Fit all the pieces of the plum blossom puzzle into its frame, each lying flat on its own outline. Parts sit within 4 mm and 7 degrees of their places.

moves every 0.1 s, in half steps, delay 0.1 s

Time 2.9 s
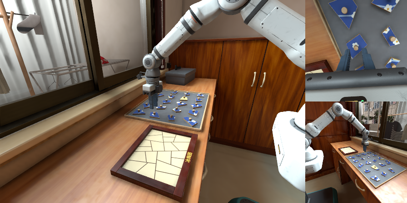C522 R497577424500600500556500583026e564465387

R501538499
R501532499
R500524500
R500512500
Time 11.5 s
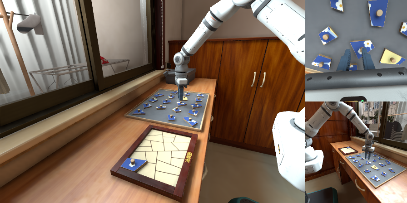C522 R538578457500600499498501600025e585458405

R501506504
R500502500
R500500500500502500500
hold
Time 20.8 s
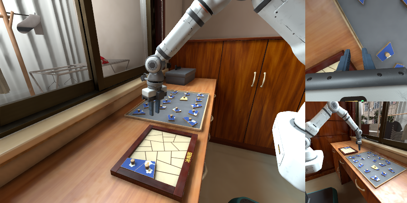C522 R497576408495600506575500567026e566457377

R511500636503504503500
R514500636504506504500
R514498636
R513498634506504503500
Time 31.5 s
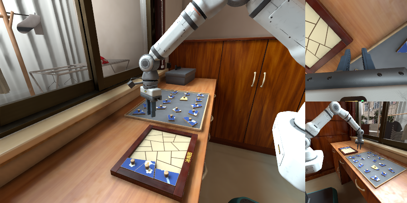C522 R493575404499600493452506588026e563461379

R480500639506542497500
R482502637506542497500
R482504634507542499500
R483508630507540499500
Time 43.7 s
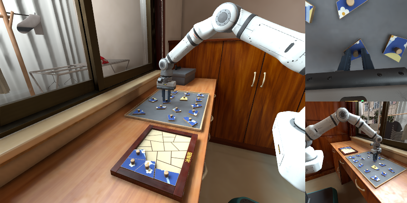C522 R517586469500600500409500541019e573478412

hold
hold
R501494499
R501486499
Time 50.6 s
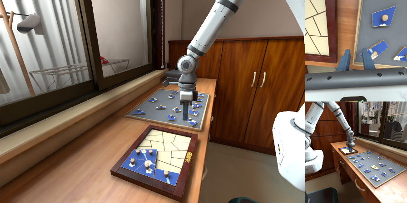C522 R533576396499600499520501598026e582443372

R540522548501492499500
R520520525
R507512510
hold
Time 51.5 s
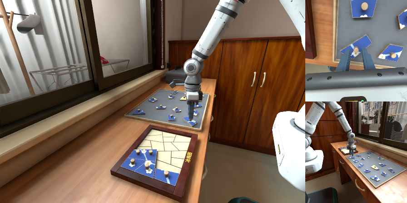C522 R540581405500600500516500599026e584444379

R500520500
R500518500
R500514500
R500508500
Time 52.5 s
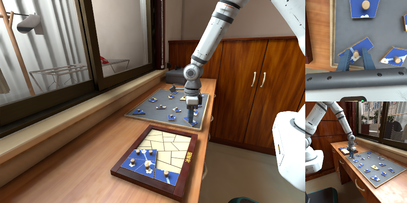C522 R540586405500600500516500599026e581447381

hold
hold
hold
R500494500
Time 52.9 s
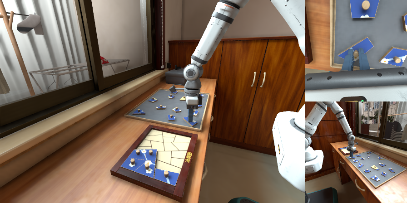C522 R540586405500600500516500599011e581447381

R500486500
R499474496500504500500
R494464489500510500500
R487458473500526500500
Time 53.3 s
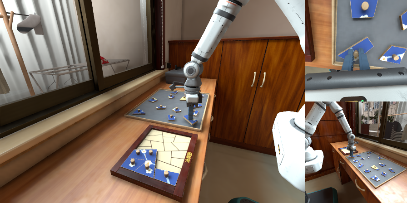C522 R540582404500600500518500598011e582445380

R477458452500546500500
R467468431500568500500
R457480415500582500500
R453492408500590500500
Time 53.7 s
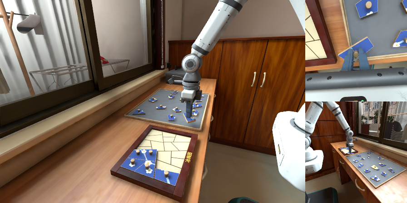C522 R535575394500600500551500586011e585441372

R452498404500594500500
R452500404500594500500
R452500404500594500500
R453500405500594500500
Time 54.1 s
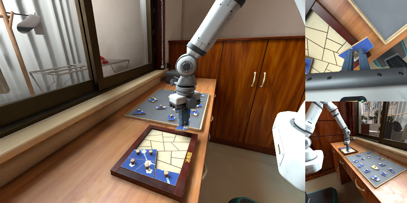C522 R525574374500600501592500538011e581442363

R455500404500594500500
R452500404499594501500
R452500404499594501500
R453500408500594500500
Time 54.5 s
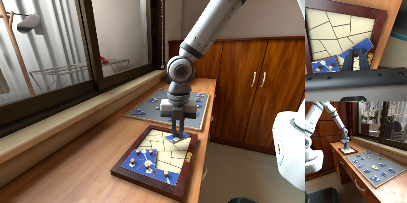C522 R515575355500600500597500474011e576444353

R455500410500590500500
R460502421500578500500
R470510439500560500500
R482518462500540500500
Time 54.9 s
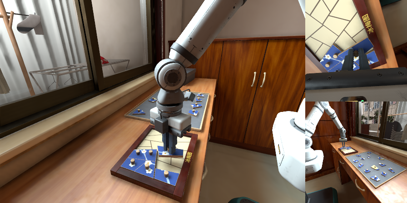C522 R507575338501600500566500425011e571448344

R491524480499520501500
R497524494499508501500
R500522500
R500514500
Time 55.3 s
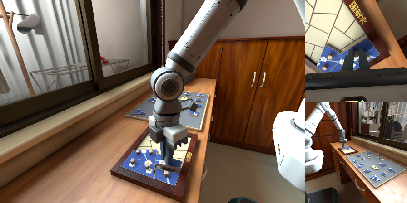C522 R505580334500600500555499417011e567451342

R500506500
hold
hold
R501500501501500501500
R503502503501498504500
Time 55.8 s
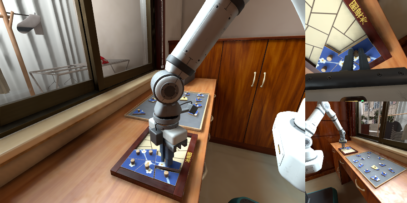C522 R505581334500600500556500417011e566452341

hold
R503504500
R500506500
R500508500
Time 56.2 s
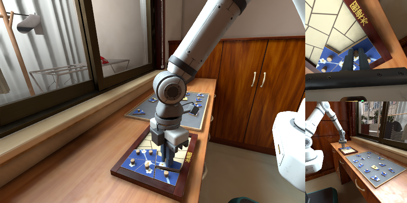C522 R506582334498600500556501417011e567452341

R500508500
R499510499
R500508497
R499506499
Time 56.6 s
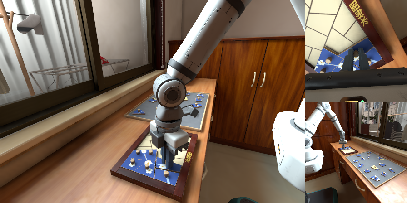C522 R505584334498600500556501417011e565453341

R500504497
hold
hold
R500500500
hold
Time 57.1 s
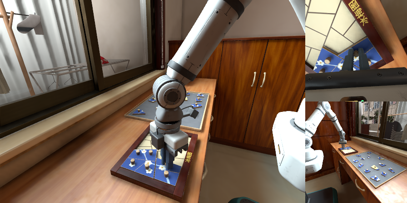C522 R505584334498600500556501417011e565453341

hold
hold
R500500500500500500515
hold
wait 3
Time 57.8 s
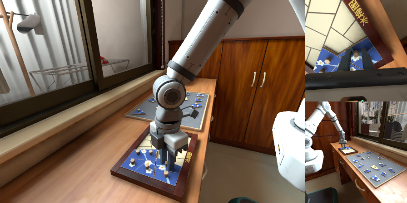C522 R505584334498600500556501417026e565453341

hold
R500496500
R500490500
R500480503
R501470513
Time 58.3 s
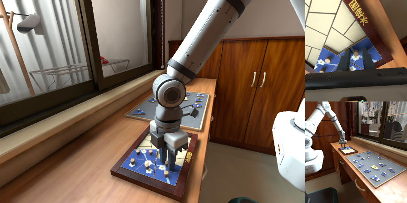C522 R505583334498600500556501417026e565453341

R501466533
R501470561500502500500
R502480589
R503490613
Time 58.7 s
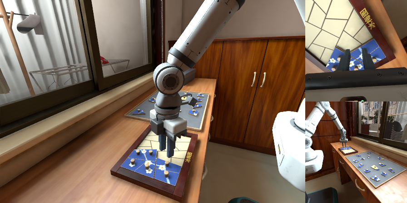C522 R505577342498600500556501417026e569449345

R503496627500502500500
R503500633
R503500633501502499500
R503500633501502499500
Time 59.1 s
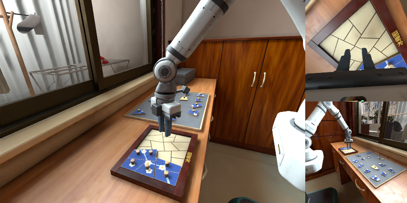C522 R506576368498600500555501416026e570449357

R503500633
R503500633500502500500
R503500633
R503500633501502499500
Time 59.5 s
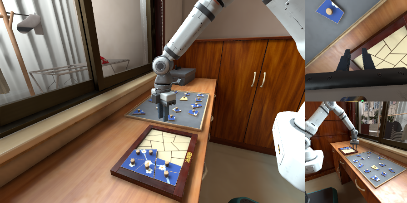C522 R506576395499600499554500416026e570452371

R503500633501502499500
R502500632
R503500630500502500500
R503504627
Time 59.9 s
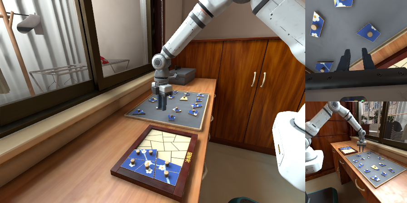C522 R507576421500600500553500415026e570457384

R502508617501502499500
R502514595503502500500
R501518566
R501518535
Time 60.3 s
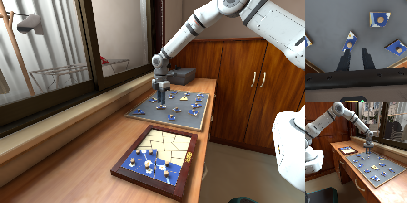C522 R507578442500600500552500414026e569466397

R500514514
hold
hold
hold
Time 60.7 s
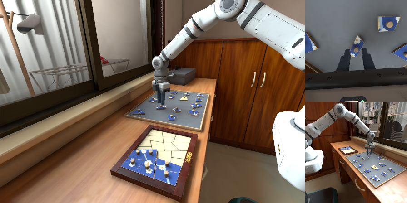C522 R507580446500600500552500414026e568469400

R500506500
R500512500
R500518500
R500520500
R500520500
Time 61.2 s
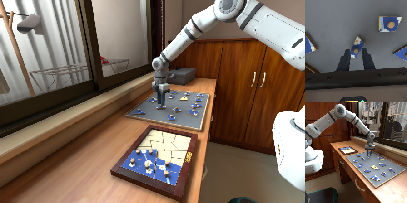C522 R507583446500600500552500414026e568470400

R500516500
hold
hold
hold
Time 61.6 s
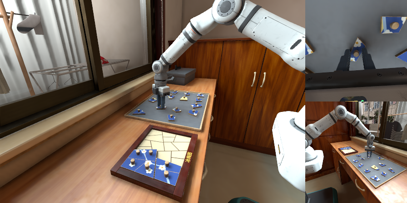C522 R507586447500600500552500414026e567471401

R501500499500500500474
hold
hold
hold
hold
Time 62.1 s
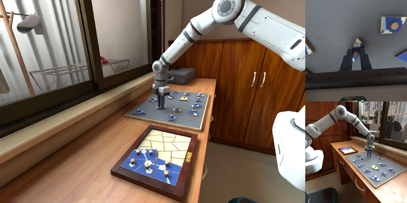C522 R508586446500600500552500414013e567471401

hold
R500498500
R500490500
R499480499
R499468493500494500500
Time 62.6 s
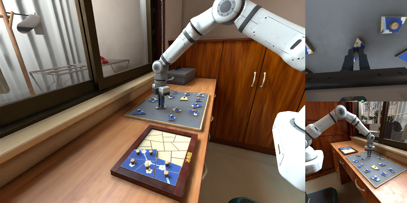C522 R507585446500600500552500414011e567471401

R496460482500482500500
R491456460500462500500
R489462441499442499500
R482472422499424499500
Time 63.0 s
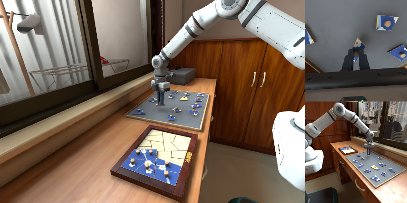C522 R507578443500600500562501422011e569466397

R479486411497412500500
R479494405499406501500
R480498404499404501500
R480498404500404500500
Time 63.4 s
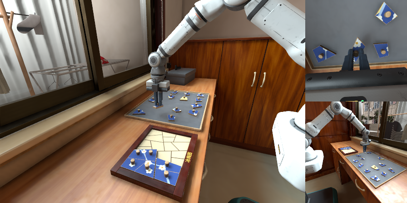C522 R503574426500600500595500469011e568461388

R477500404500404500500
R477500404499404501500
R479500402497404500500
R480498404497404500500
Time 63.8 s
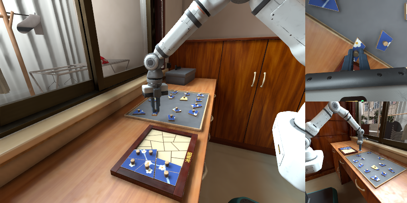C522 R498575406500600501594500535011e566458378

R479498405500404500500
R479500405500404500500
R477500404500406500500
R479500402497406500500
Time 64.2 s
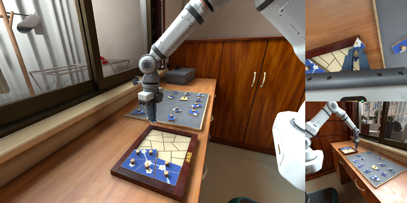C522 R495574389500600500559500581011e564457368

R479500405497406500500
R479500408499406501500
R479500414499412501500
R484506431500430500500
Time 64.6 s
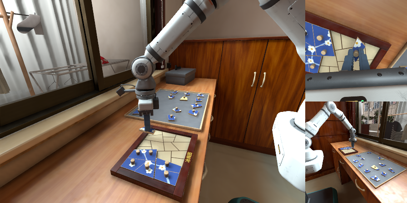C522 R490574368500600500489500599011e561457359

R490514451500450500500
R494522472500472500500
R499524487499488501500
R500524497
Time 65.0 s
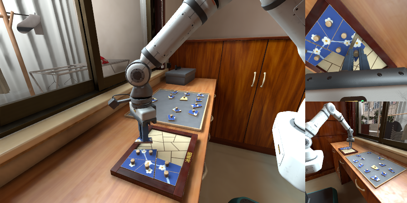C522 R487577356500600500452500588011e559459353

R501518501
R499510501500500500500
hold
hold
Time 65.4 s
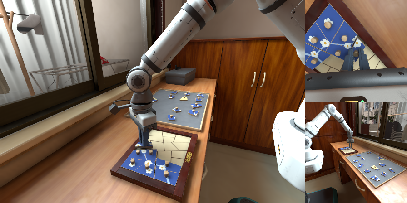C522 R487581356500600500451500587011e557461353

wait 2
R500502500
R500506500
R500510500
R500510500
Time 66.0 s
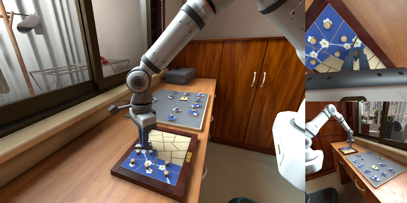C522 R487581356500600500451500587011e557461353

R500508497
R500508497
R499506499
R499504499
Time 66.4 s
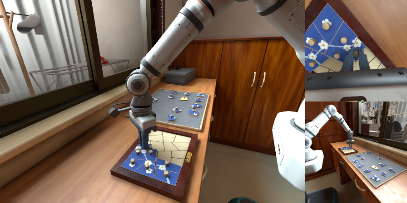C522 R487583356500600500451500587011e556462353

hold
hold
R500500500500500500515
hold
hold
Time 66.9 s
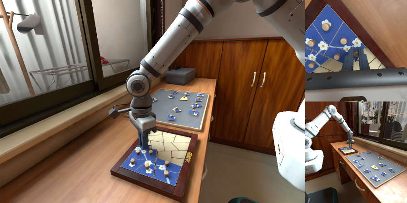C522 R487584356500600500451500587011e556463353

hold
R500500500
hold
R500496500
R500486500
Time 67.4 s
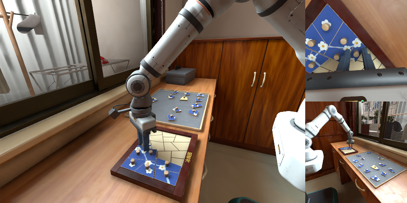C522 R487584356500600500451500587026e556463353

R504474504
R510466510
R525466528
R544472549
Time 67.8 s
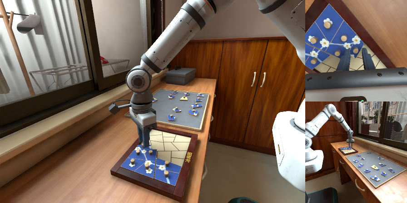C522 R487580357500600500451500587026e558460353

R564482569500502500500
R575492583
R582498590500502500500
R586500595
